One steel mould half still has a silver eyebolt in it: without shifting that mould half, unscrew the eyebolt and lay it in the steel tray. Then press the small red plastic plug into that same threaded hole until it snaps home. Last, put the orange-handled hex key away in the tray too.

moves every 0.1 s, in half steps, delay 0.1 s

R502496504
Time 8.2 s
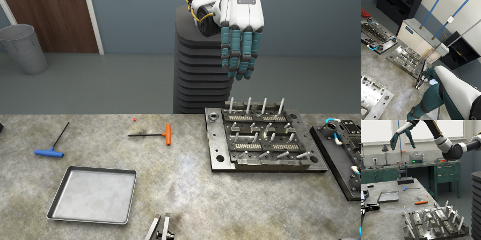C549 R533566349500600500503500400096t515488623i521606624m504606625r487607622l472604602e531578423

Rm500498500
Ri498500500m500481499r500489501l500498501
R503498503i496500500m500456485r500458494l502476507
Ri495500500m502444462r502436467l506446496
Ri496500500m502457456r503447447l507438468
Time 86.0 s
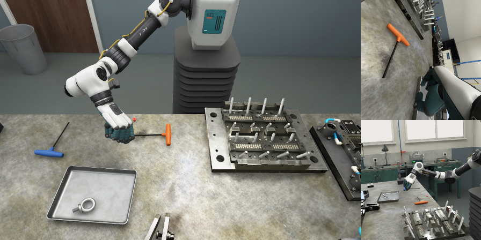C549 R454655356485588454593498464009t517529606i518562607m507543574r490541565l479540559e437640455

R510512587504458498500
R511512584502460499500i499504502m500500501
R513512579502460499500
R514510576500458500500
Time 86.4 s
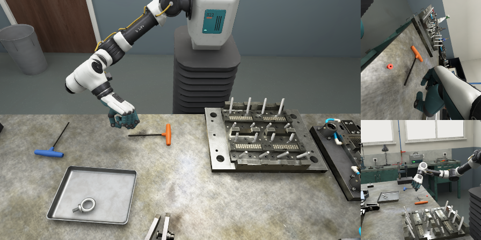C549 R456658372498588453599497490009t517530606i518564608m506543574r490540566l479539560e429637466

R517510571500458500500
R517512567497460499500
R516514560497464499500
R513518547497472499500
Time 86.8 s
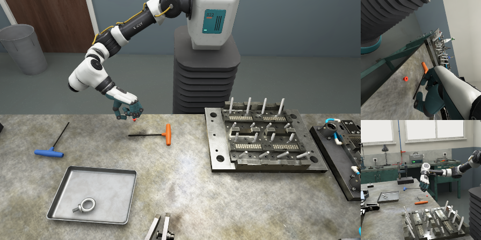C549 R459660385510588454599497517009t517530607i518564608m506543574r490540566l479539560e425633474

R509518533499480498500
R507512517
R503504507500496500500
R503498501
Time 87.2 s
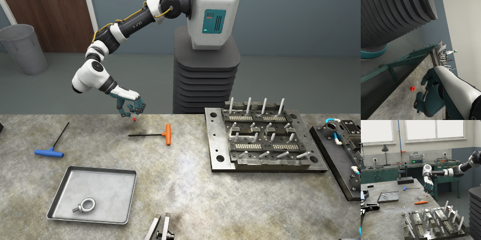C549 R461664392518587455595497531009t517530607i518564608m506543574r490540566l479539560e423632478

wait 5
R503498501
hold
hold
hold
R502508499
R502518499
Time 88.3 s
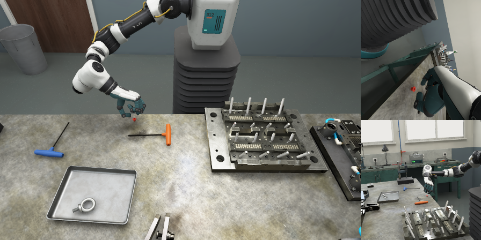C549 R461664392518587455595497531009t517530607i518564608m506543574r490540566l479539560e424633478

R503522501
R503516501
R503514501
R503514501
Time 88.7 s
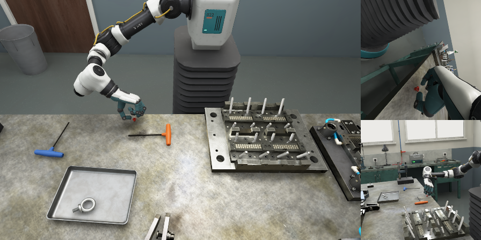C549 R461668392518587455595497531009t517530607i518564608m506543574r490540566l479539560e425635478

hold
hold
hold
Rt500505500i500495500
hold
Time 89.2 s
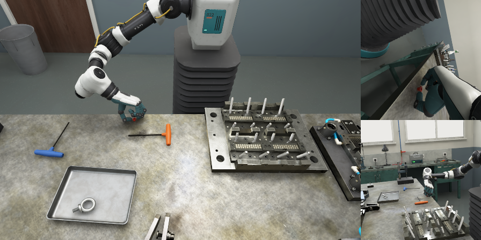C549 R462670392518587455595497531009t517530607i518564608m506543574r490540566l479539560e426636478

hold
Rt500502500i501495500
Rt500499499i500498499r500500499l500501499
Rm500500497r500500498l501501498
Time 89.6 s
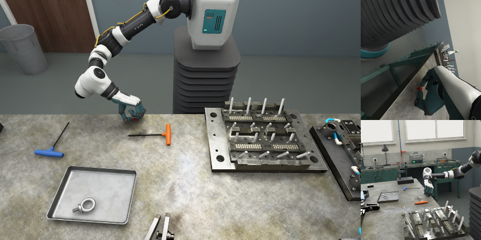C549 R462670392518587455595497531003t517534607i518560608m506543574r490540566l479539560e426636478

Rt501502498i501497498r500500497l501500497
Rm500500497r500500497l501500497
Rm500500497r500500497
Ri500498500r500501498l500501498
